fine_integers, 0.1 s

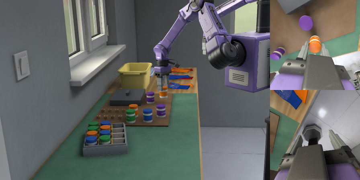R 513 -152 241, 0 0 -100, 0 -100 0, 94. L 481 254 101, 1 0 -100, 25 -97 0, 42. Base. Camera -914 1364 604, 80 -53 -28, -56 -83 -5
51324,-15157,24052,31415,-7,-16,9400,48111,25448,10080,31162,3927,87,4215,0,0,0

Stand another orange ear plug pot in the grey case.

51273,-15146,24087,31416,-7,5,9400,45461,29339,14467,31037,4601,-42,3228,-7,-5,1
